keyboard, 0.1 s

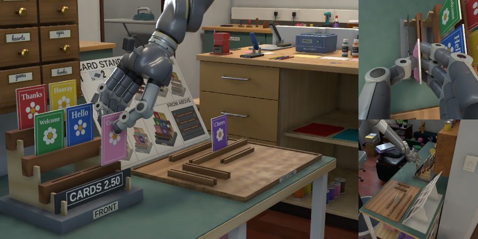R -130 267 1166, -50 80 -34, -72 -16 67, 0, tips 0 -13 176, 30 9 178, 0 9 178, -30 9 178. Base. Camera 448, 0 22 98, 100 0 0

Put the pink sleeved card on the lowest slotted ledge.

> a18 r1 s15
